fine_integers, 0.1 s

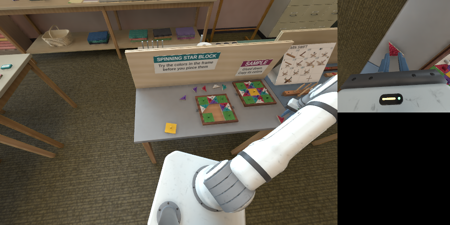R 574 -439 46, 0 0 -100, 46 89 0, 22. Base. Camera -9 168 736, 52 14 -84, 25 -97 0
57374,-43916,4558,7391,30501,40,2192,0,0,0

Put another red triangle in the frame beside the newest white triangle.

57388,-43919,3832,7397,30499,36,2192,2,0,5
